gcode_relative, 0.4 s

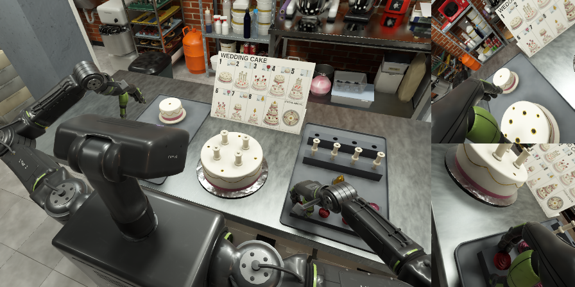R 384 -280 42, 1 -1 -100, 76 64 0, 44, tips 15 17 124, 24 75 125, 6 76 125, -10 40 66, -21 39 59. L 442 347 252, -1 0 -100, -100 1 1, 96, tips 15 12 123, 21 -106 124, 4 -106 125, -13 -107 122, -28 -104 102. Base. Camera -144 -253 826, 64 31 -70, 38 -92 -7

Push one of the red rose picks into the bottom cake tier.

T1 G91 G1 X-0.4 Y-0.5 Z6.3 A0.0 B0.0 C0.0 S43.4
T1 M100 (index) -0.1 1.4 0.9
T2 G91 G1 X0.4 Y-0.3 Z-0.1
